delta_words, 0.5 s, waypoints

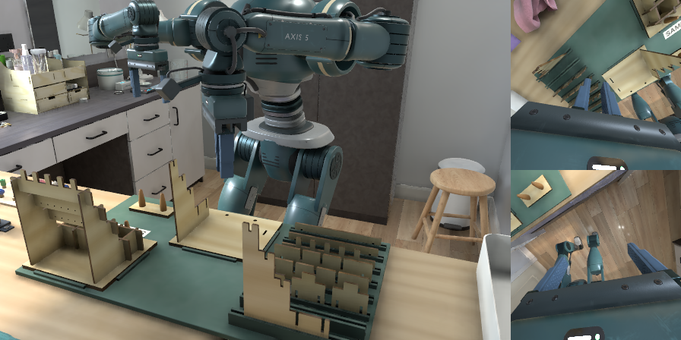R -283 245 1148, 0 100 0, -79 0 61, 110. L -51 253 638, -1 100 -1, -27 0 96, 20. Base. Camera 487, 0 38 93, 100 1 0

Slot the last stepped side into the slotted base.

R right 0 L right 58 up 1 near 110 cw 34 B500500500
